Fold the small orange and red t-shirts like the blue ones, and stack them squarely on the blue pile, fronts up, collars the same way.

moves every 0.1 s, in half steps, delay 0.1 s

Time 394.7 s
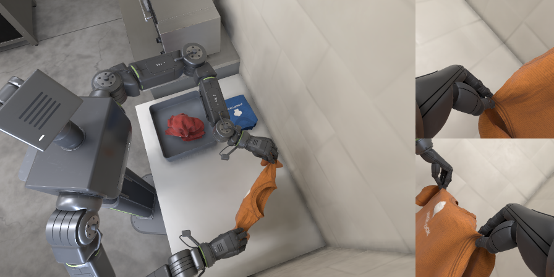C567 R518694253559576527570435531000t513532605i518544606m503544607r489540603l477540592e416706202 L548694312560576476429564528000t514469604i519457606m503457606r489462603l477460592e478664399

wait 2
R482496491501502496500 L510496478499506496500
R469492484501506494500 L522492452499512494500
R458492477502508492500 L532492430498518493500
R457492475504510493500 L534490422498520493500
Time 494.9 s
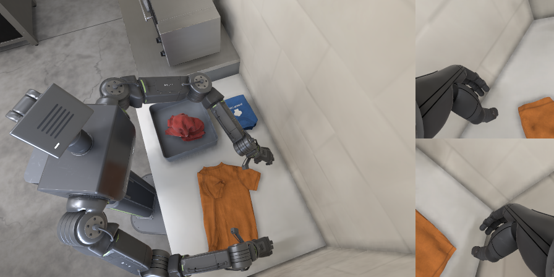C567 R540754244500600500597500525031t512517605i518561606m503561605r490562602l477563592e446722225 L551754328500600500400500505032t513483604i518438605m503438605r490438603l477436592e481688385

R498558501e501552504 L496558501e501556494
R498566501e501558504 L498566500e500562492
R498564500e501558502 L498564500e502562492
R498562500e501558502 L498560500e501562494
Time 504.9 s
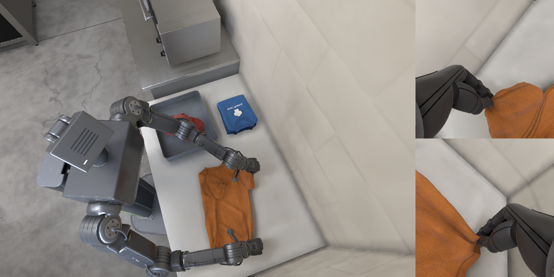C567 R539788244506600501598494519000t511534604i518540605m503543606r490538603l477540592e440751226 L540777324506600501400506495000t513467604i518458605m503461605r489461602l477460592e457749371

R476486498500500492500 L440460483500508492500e425552436
R478488499502500492500 L437466487500508492500e395564390
R476490498502500490500 L434474494502506492500e391558391
R476492498502500490500 L431482497504504493500e404542421
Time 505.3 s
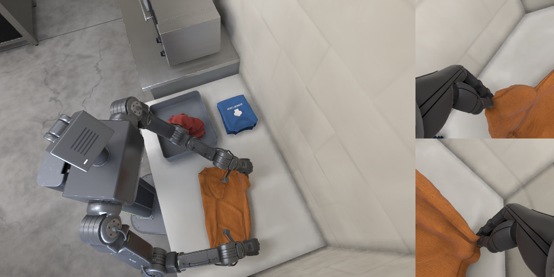C567 R535787243511599501598489519000t511534604i518540605m503543606r490538603l477540592e435753225 L531771321511599500401511500000t512467604i518458606m503461605r489461602l477460592e444758360

R474496498500500490500 L431492497504506491500e419528462
R474498498500500490500 L431498495504508491500
R472502497501500488500 L432508494505510489500
R470504497503500488500t510545465 L432516494505510489500
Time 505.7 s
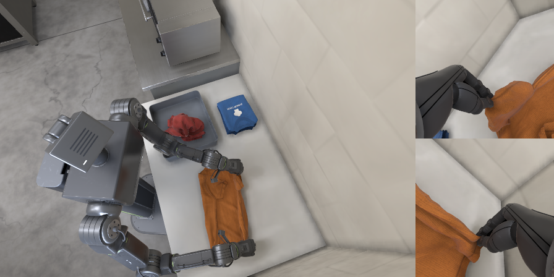C567 R532786243515599502597485519000t511534604i518540605m503543606r490538603l477540592e431754224 L522770321515599502401515503000t513466604i518458606m503461605r489461602l477460592e435761355

R471506499503500488500 L432524492503510488500
R471508499501500488500 L434528492503510488500
R472510497501500488500 L436534493503510488500
R474512498501500486500 L438536493503510488500e438506544
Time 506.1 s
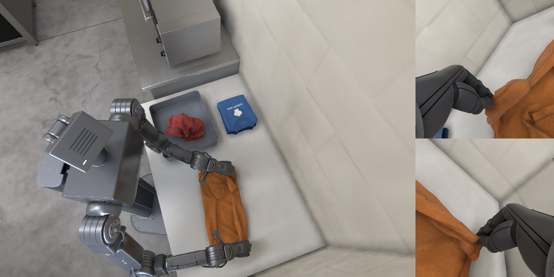C567 R528787242522598503596478519000t511534604i518540605m503543606r490538603l477540592e425755222 L512774320521598503403521508000t513466604i518458606m503461605r489461602l477460592e423764359

R474514498501500486500 L440540493503510488500e443502548
R476516498501500486500 L444542494503508486500e453498556
R478516499501502488500 L448548495503508486500e461496556
R480518499501502488500 L450552496503508488500e461494550
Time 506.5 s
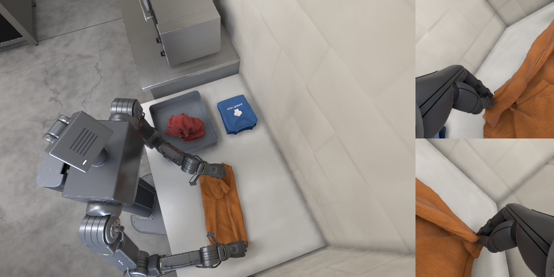C567 R525790242529596504594471519000t511534604i518540605m503543606r490538603l477540592e418756222 L504780318528596504405528514000t513466604i518458606m503461605r489461602l477460592e414764366

R482518500503500488500 L451554496503508488500e458494537
R482520500503500488500 L456554495502506490500e457494524
R486518499502500490500 L464548495502506490500
R490514500500500492500 L472540497
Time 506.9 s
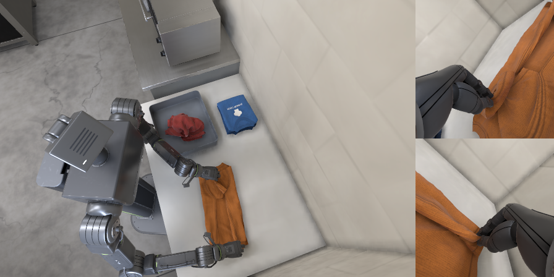C567 R522793241535593505592464518000t511534604i518540605m503543606r490538603l477540592e412757223 L496789317535594505408533518000t513466604i519458606m503461605r489461602l477460592e406763373

R494508501 L484524498501504494500
L492514500
R498502501500500498500
R498500501 L498500501500500500500
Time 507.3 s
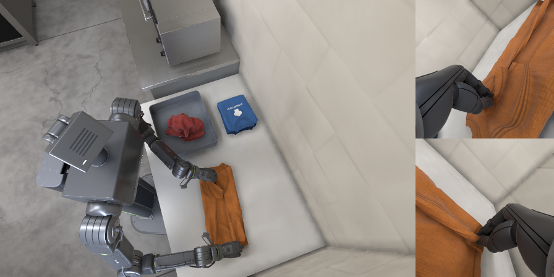C567 R522794241537593505591463518000t511534604i518540605m503543606r490538603l477540592e411757223 L494792317537593505409536520000t513466604i519458606m503461605r489461602l477460592e404763374

hold
hold
R492498500 L490500500
R488500499 L480502499
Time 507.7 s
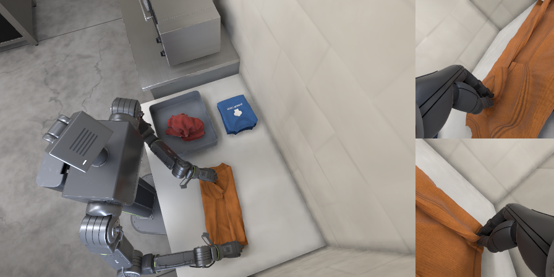C567 R521794241538593505591462518000t511534604i518540605m503543606r490538603l477540592e411757223 L494792317537593505409535520000t513466604i519458606m503461605r489461602l477460592e404763374

R482502500 L474504498
R482502500 L472506497
R484502500 L480504499
hold
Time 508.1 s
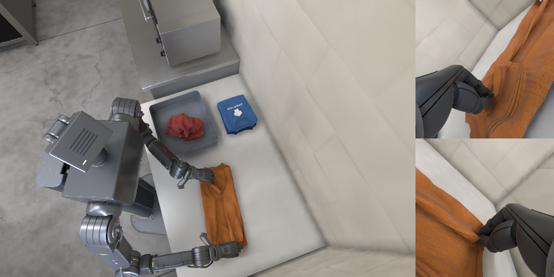C567 R519795241538593505591462518000t511534604i518540605m503543606r490538603l477540592e409757222 L491793317537593505409535520000t513466604i519458606m503461605r489461602l477460592e401763374

hold
hold
hold
Rt510543468i496474484m501484491r500501500l500501500 Lt508457468i496528483m502513492l499499500
Rt506529483i498487492m500494495r499508501l497507501 Lt505470483i498515492m501503497r499493501l497493501
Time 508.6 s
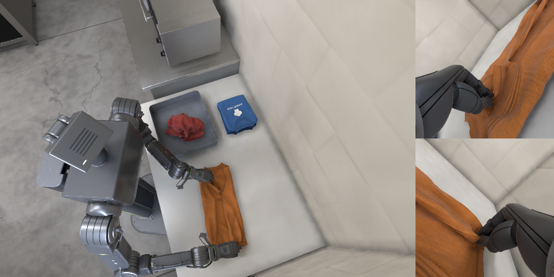C567 R518795241538593505591462518000t511534604i518540605m503543606r490538603l477540592e408757222 L490793317537593505409535520000t513466604i519458606m503461605r489461602l477460592e400762374

Rt503500498i499508500m500510499r498520502l498517501 Lt501499498i499494500m500486501r499483501l498484501
Rt502483501i500519501m500517499r499520500l500521500 Lt500516500i500483500m500480500r499479500l500479500
Rt503479501i500521500m501516499r501512499l502515499 Lt500521501i500480499m501481500r500485499l501485499
Rt502481501r502507498l502507499 Li500485499m501487500r501491499
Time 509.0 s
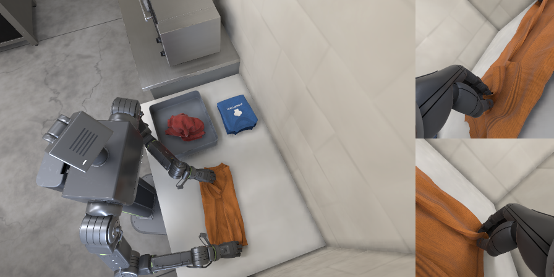C567 R518795241538593505591462518014t512528604i518553606m503555605r488557603l475558593e408757222 L490793317537593505409535520013t513472604i518447606m503446605r488444603l475442593e400762374

Rt500493500i500506499m500504500r501504499l501503499 Lt500507500i500495499m500495500l501496500
Rt500499500i499500500l501502500 Lt500501500i500501500m500499500
Ri500499500
Rt500501500
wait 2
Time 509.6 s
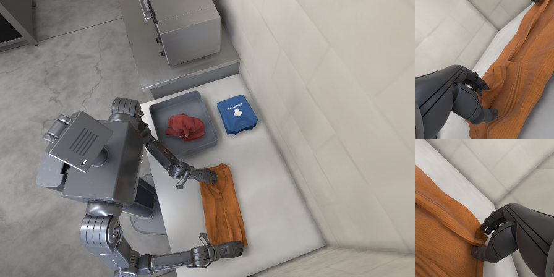C567 R518795241538593505591462518033t513517604i518562605m503562605r490562602l477564592e408757222 L490793317537593505409535520033t513483604i518438605m504438605r489438602l477436592e400762374

R500496500 L498496501
R500494500 L498494501
R500492500 L498492501
R498492501
hold
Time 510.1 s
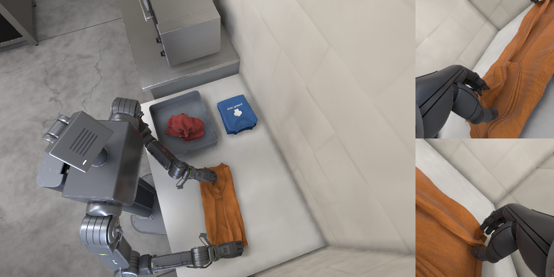C567 R519794241538593505591462518033t513517604i518562605m503562605r490562602l477564592e408757222 L490793317537593505409535520033t513483604i518438605m504438605r489438602l477436592e400762374

hold
hold
hold
L498498500e527498523
Le565494553
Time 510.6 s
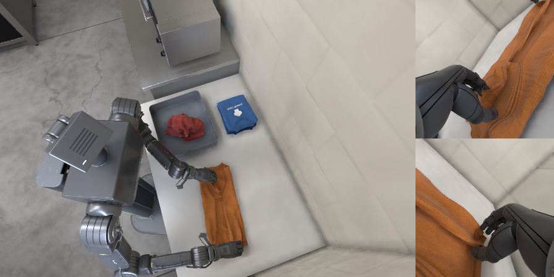C567 R518794241538593505591462518033t513517604i518562605m503562605r490562602l477564592e408757222 L490792316537593505409535520033t513483604i518438605m504438605r489438602l477436592e400762374

Le600488578
Le624480584
Le631470577
Le636460566
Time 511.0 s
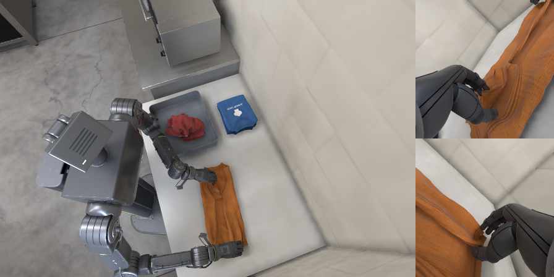C567 R518794241538593505591462518033t513517604i518562605m503562605r490562602l477564592e408757222 L490792316537593505409536520033t513483604i518439605m504438605r489438602l477436592e412761383

Le635452554
Le635446539
L499502506e621448526
L499502506502500500500e585460515
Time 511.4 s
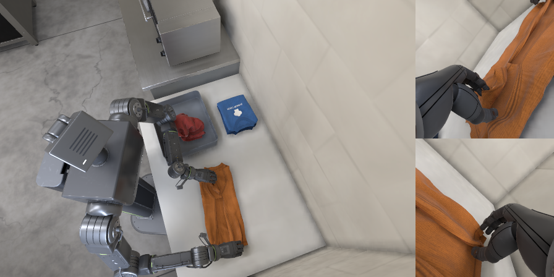C567 R518794241538593505591462518033t513517604i518562605m503562605r490562602l477564592e408757222 L490792316537593505409536520033t513483604i518439605m504438605r489438602l477436592e432755392

hold
hold
hold
hold
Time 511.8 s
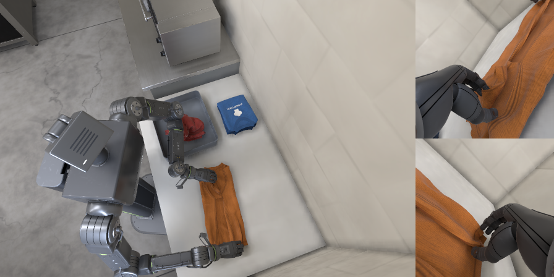C567 R518794241538593505591462518033t513517604i518562605m503562605r490562602l477564592e408757222 L490793317537593505409536520033t513483604i518439605m504438605r489438602l477436592e443750394

hold
R496484499497496503500t500496500i500503500m500503500r500504500l500504500 L498484500499500504500t500503500i500496500m500497500r500497500l500496500e496502501
R492466498495490505500 L499466498500502508500r500496500e489504503
R486444499492480508500t500497500i500503500m500503500 L499446498498504516500t500503500m500497500r500497500e475512500
R484434500489472512500 L499438496499508520500e458520494
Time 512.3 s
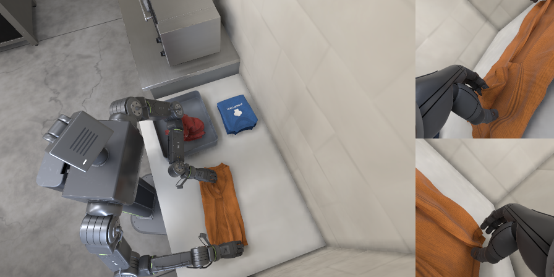C567 R518791241536593504591464521038t513514604i518564605m503565605r489565602l477567592e408755219 L490790316535594505408533520038t512486604i518435605m504435605r489435602l477433592e441750394

R482438506491466512500 L503442497499510520500e463520491
R483450512493462511500 L509454496500512516500e482512491
R483462520496460509500 L517466496501514515500e508500494
R484470525498458508500 L527472492501514513500
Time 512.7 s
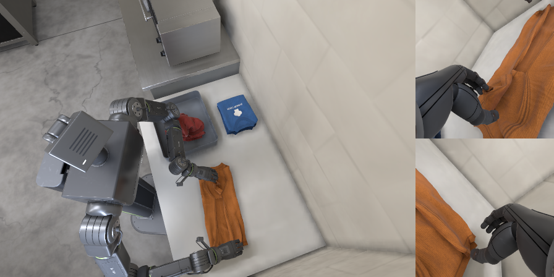C567 R516783241531595505588470536040t513513604i518565605m503565605r489566602l477567592e411749209 L490782316526597503406524524039t512486604i518435605m504435605r489434602l477432592e437753393

R484474531498458508500 L538474489499514512500
R485476537498458508500 L547476485499514512500
R485478544498458508500 L558478481499516512500e561476486
R484480550499458506500 L567480477501516515500e570470482
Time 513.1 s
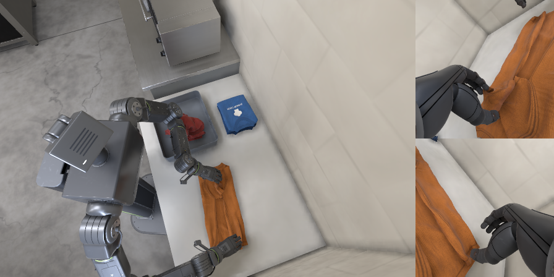C567 R513778246524597510578475557040t513513604i518565605m503565605r489566602l477567592e417741200 L496778314518598502407517532039t512487604i518435605m504435605r489434602l477432592e444750392

R484482558499458506500 L576482475501516515500e574468477
R485484562499458506500 L585484473501514513500e571468470
R485486568498458508500 L592486471499514512500
R487488571498460508500 L596488470499512512500
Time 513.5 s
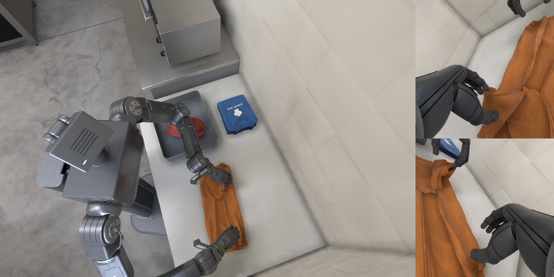C567 R511776254519597513566477572040t513513604i518565605m503565605r489566602l477567592e422739200 L506776310512599501409510539039t512487604i518435605m504435605r489434602l477432592e453747389

R488490573499462506500 L598490470500512510500
R492492576499464506500 L600492471500512510500
R492494576499466506500 L600494471498512510500
R494494577499468506500 L598494470498512508500
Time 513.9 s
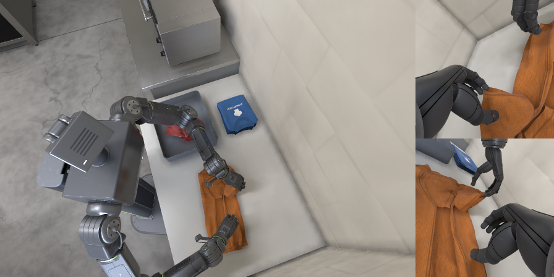C567 R509775266512598516548481585040t513513604i518565605m503565605r489566602l477567592e431741204 L523775305504600501411503546039t512487604i518435605m504435605r489434602l477432592e465741379

R494496566499474504500 L584496475499508506500
R495496552500480502500 L566496481499506504500
R496498534500488502500 L540498489
L520498495
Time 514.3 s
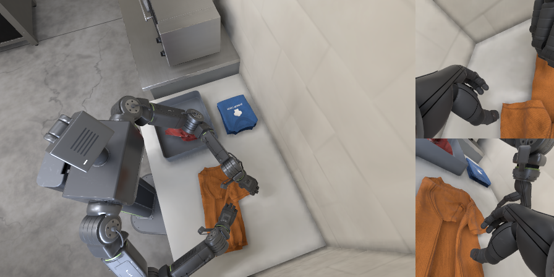C567 R508775275507598516537482591040t513513604i518565605m503566605r489566602l477567592e436742208 L535774301500600500413500550039t512487604i518435605m504435605r489434602l477432592e470737373

hold
L500498502500500500500
hold
hold
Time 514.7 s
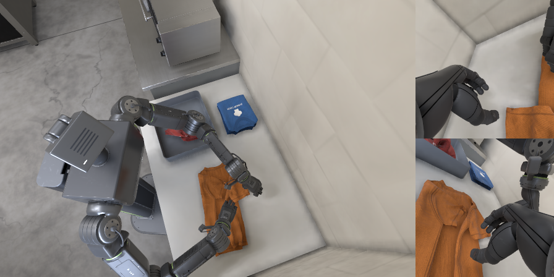C567 R508774278506598516535482592040t513513604i518565605m503566605r489566602l477567592e437742210 L538774300500600500414500551039t512487604i518435605m504435605r489434602l477432592e472736371

L498508501t500497500i500503500m500503500r500503500l500501500
L498520501t500494500i500502500m500501500r500504500l500504500
L497536503t501481496i500509499m500505499
L497548505500498500500t500498500i500501500m500501500
L497554505t501487497i500508499m500505499
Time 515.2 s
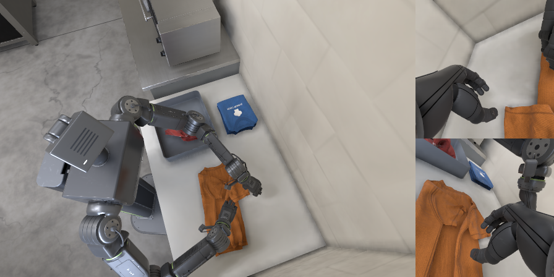C567 R508774278506598516535482592040t513513604i518565605m503566605r489566602l477567592e437742210 L538777300500600500414500551029t513479604i518438605m504437605r489438602l477436592e471737371

L499558506t500508502i500498501m500500501
L497560505500498500500
L497560505e492512492
L497560505500498498500e492512490
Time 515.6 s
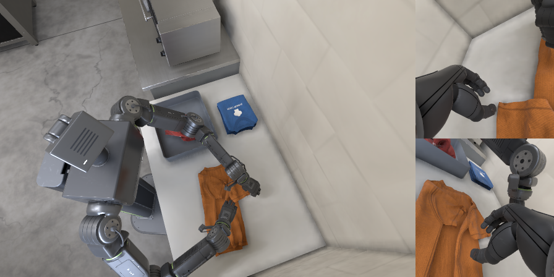C567 R508774278506598516535482592040t513513604i518565605m503566605r489566602l477567592e437742210 L538786301499600500413499550027t513479604i518440606m504439605r489438602l477436592e469739370

L497560505500498498500
L499552506
L497540505500498500500
L497524503
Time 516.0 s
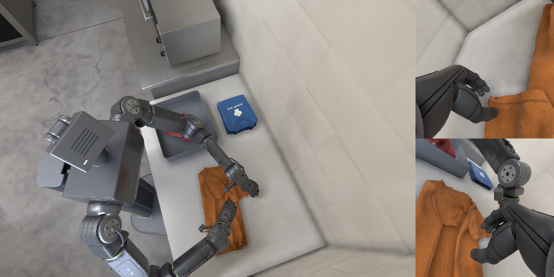C567 R508774278506598516535482592040t513513604i518565605m503566605r489566602l477567592e437742210 L538796302500600501413499549031t513482605i518439606m504438606r489438602l477436592e467742368

hold
hold
Lt500501500
hold
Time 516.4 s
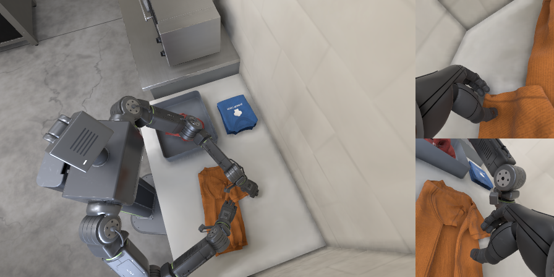C567 R508774278506598516535482592040t513513604i518565605m503566605r489566602l477567592e437742210 L538798302500600500412499548031t512482605i518439606m504438606r489438602l477436592e467742368

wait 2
Lt500498500i500505500m500503500r500503500l500501500
Lt500495500i500507500m500506500r500505500l500503500
Li500507500r500505500
Li500507500m500506500r500505500l500503500
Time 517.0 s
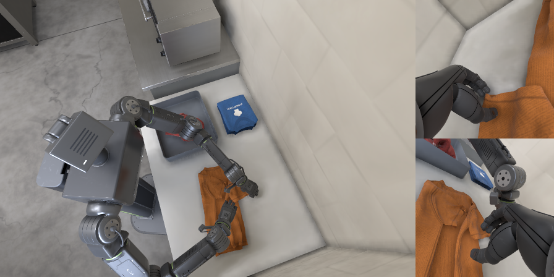C567 R508774278506598516535482592040t513513604i518565605m503566605r489566602l477567592e437742210 L538798302499600501412499548027t512481604i518443606m504441606r489441602l477437592e467742367

Lt501495500i500507500m500506500r500505500l500504500
Li500507500m500506500r500505500l500505500
Lt501495500i500508500m500506500r500506500l500506499
Lt500494500i500508499m500506500r500506500l500506499
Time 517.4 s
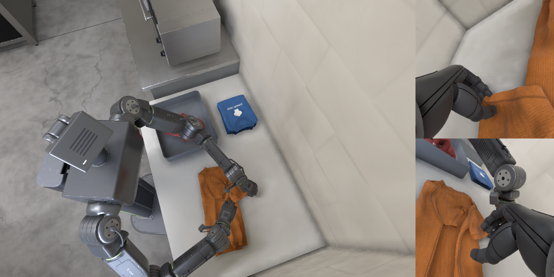C567 R508774278506598516535482592040t513513604i518565605m503566605r489566602l477567592e437742210 L538798302499600501412499548016t512478605i518451606m504449606r489447602l477442592e467742367

Lt500494500i500508498m500506500r500506500l500506500
Lt500493500i500507498m500506500r500506500l500505500
Lt501493500m500506500r500506500l500505500
Lt501492499m500506499r500506500l500505500
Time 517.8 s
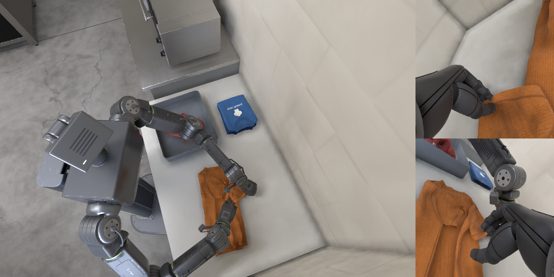C567 R508774278506598516535482592040t513513604i518565605m503566605r489566602l477567592e437742210 L538797302500600501412499548002t512473605i518460605m504457606r489455603l476450592e467742367

Lt502486496i499505498m500504498r500506500l500508500
Lt505467485i497516492m501509495l501508500
Lt508455469i496525484m501513491
Lt509452464i495527482m500515490
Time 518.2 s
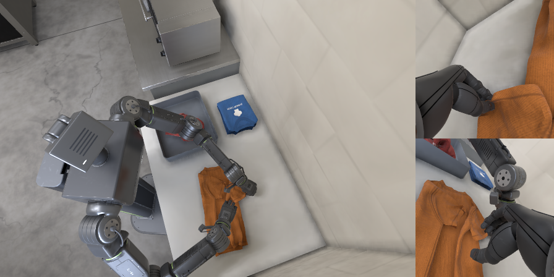C567 R508774278506598516535482592040t513513604i518565605m503566605r489566602l477567592e437742210 L538798302500600501412499548000t512471605i518460605m506459606r489462603l476459592e467742367

hold
hold
Lm501515491
hold
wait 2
